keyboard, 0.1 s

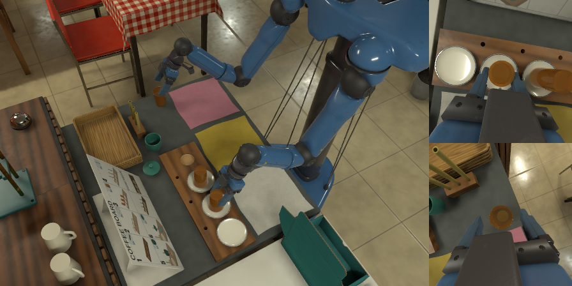R -206 1216 1206, -48 87 -14, -28 0 96, 83. L 51 1241 671, -43 87 -26, -47 3 88, 51. Base. Camera 2130, 2 81 59, 100 -3 0

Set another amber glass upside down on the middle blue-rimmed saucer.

L> f1 x5
